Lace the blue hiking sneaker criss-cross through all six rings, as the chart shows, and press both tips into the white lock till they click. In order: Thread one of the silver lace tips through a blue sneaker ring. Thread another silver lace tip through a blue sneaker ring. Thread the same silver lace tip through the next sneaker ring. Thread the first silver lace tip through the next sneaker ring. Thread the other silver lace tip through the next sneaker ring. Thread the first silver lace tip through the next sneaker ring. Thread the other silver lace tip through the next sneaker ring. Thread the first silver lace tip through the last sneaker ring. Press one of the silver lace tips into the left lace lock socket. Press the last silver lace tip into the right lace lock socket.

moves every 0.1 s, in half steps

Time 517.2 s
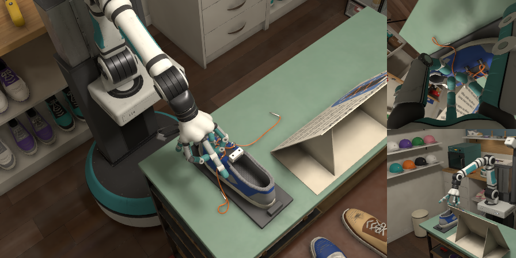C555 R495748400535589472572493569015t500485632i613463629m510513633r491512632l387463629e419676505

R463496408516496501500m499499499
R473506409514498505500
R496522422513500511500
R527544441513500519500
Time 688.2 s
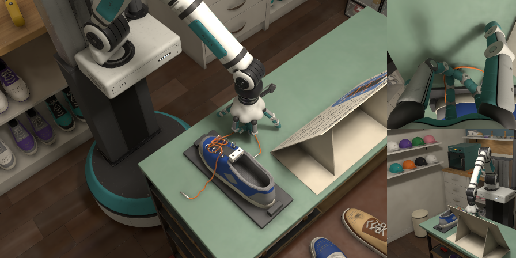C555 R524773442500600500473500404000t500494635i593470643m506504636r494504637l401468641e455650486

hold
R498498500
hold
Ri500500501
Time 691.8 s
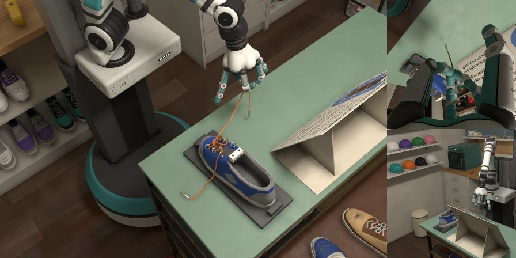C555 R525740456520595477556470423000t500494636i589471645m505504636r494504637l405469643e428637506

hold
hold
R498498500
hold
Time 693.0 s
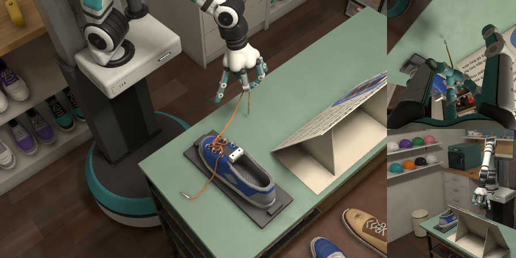C555 R525740456520595477556470423000t500494636i589471645m505504636r494504637l405469643e428637506

hold
hold
hold
hold
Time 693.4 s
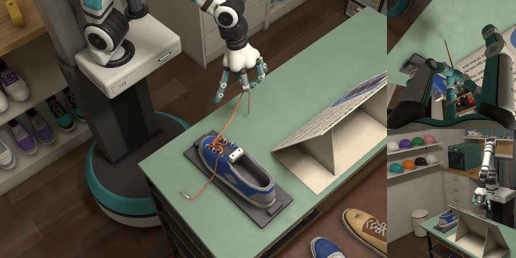C555 R525740456520595477556470423000t500494636i589471645m505504636r494504637l405469643e428637506

hold
R502500500
R506502502
R510504503502500502500
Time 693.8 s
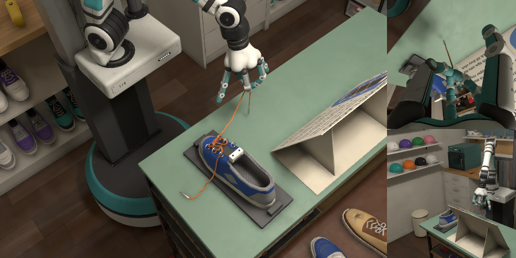C555 R527741456520595478556470423000t500494636i589471645m505504636r494504637l405469643e429637506

R514506503504500502500
R514510501504502502500
R510516497504506502500
R504524492508514502500
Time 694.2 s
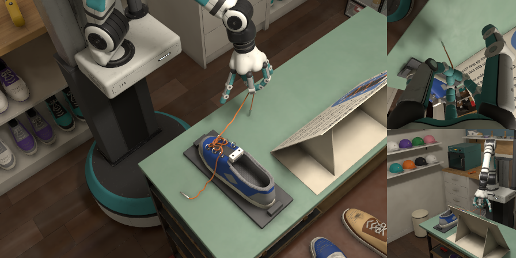C555 R530744456517597480554474420000t500494636i589471645m505504636r494504637l405469643e434638504

R499528484510522501500
R495534476512534501500
R492538470514544499500
R490538466516548501500
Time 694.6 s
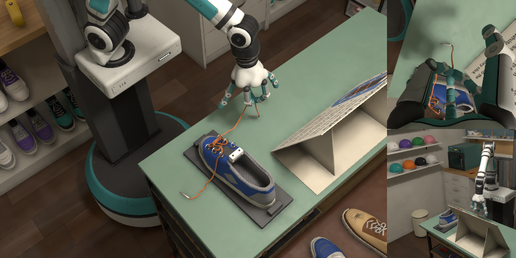C555 R529753451512598486529484406000t500494636i589471645m505504636r494504637l405469643e441640499

R488536467516550503500
R488536469514546503500
R488538471510542503500
R489542473508538504500
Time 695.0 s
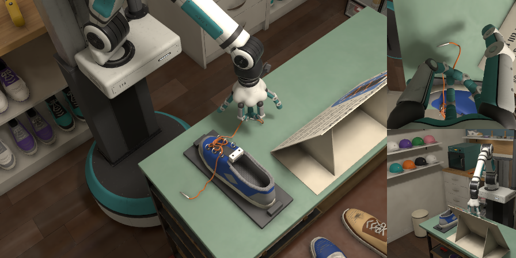C555 R527762444505600494495494400000t500494636i589471645m505504636r494504637l405469643e448644492

R489544473508534504500
R487544473508532504500
R487540475508528504500
R491530482504520504500
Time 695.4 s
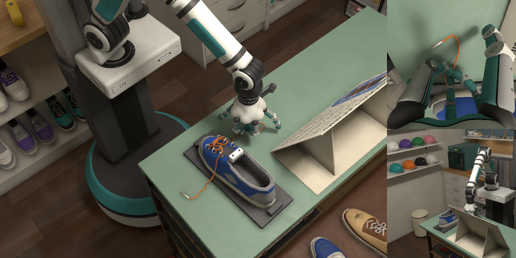C555 R525771438501600499472500404000t500494636i589471645m505504636r494504637l405469643e454649486

R493518490502514502500
Rt500504494i506498497m496498495r504498495l493497495
Rt500496496i516495491m501505496r498506498l486495490
R498498500500500500500t500490497i519494489m506511500r496510497l488496491
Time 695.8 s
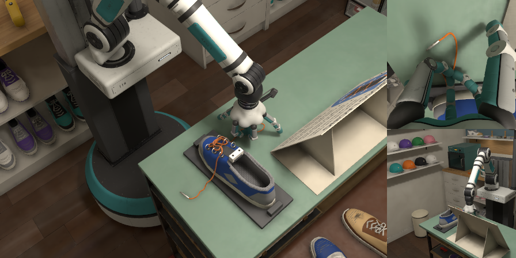C555 R524773438501600500468500405001t500492632i599468640m506506634r494506634l398467639e455650484

Rt500489499i517495488m505510498r494511500l486495488
Rt500493500r497506498l490497491
Rm501502498r499502499
Ri504499496l496499496
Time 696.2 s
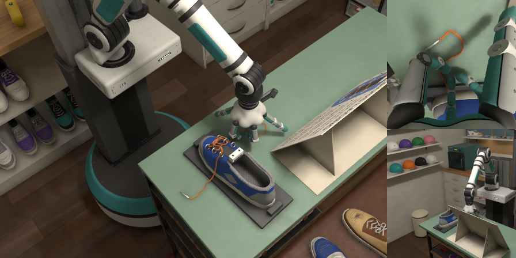C555 R524773438500600500468500405018t500483632i610465632m510514632r490514633l390464632e455651484

Rl496499496
Ri503499497
Ri504498496l498499498
Rl498499498
